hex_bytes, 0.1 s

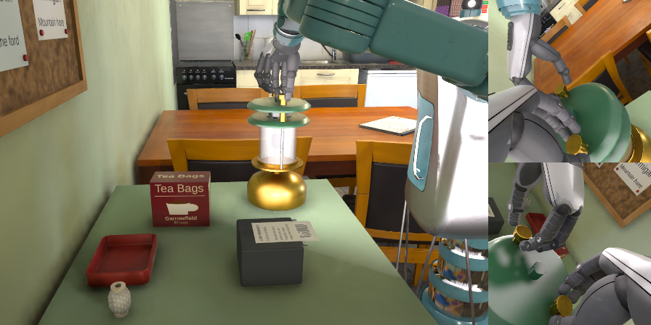R 81 153 1054, 0 100 1, -88 0 -48, 27, tips 16 26 124, 24 68 126, 6 68 125. L 93 152 936, 0 100 0, 24 0 -97, 27, tips 16 -26 124, 24 -68 125, 6 -68 126. Base. Camera 441, 0 32 95, 100 0 0

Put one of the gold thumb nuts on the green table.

8008008007FF80AA6EB848008008008008008008008008007FA8068017F97FEA74B7B8008008008008008008007F97F4800800800
